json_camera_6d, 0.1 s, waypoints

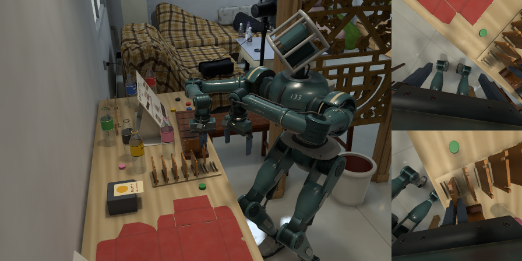R 34 63 1622, 4 88 48, -100 8 -6, 5. L 167 61 1466, 4 88 48, -61 -36 71, 110. Base. Camera 971, -4 -88 -48
{"right": {"position": [0.034, 0.063, 1.622], "rotation": [0.087, 0.474, -0.876, -0.995, 0.077, -0.057], "gripper": 0.005}, "left": {"position": [0.167, 0.061, 1.466], "rotation": [-0.794, 0.321, -0.516, -0.607, -0.361, 0.708], "gripper": 0.110}, "base": [0.000, 0.000, 0.000]}

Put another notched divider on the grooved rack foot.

{"right": {"position": [0.032, 0.008, 1.638], "rotation": [-0.223, 0.464, -0.857, -0.974, -0.072, 0.215], "gripper": 0.000}, "left": {"position": [0.166, 0.060, 1.466], "rotation": [-0.794, 0.321, -0.516, -0.607, -0.361, 0.709], "gripper": 0.110}, "base": [0.000, 0.000, 0.000]}
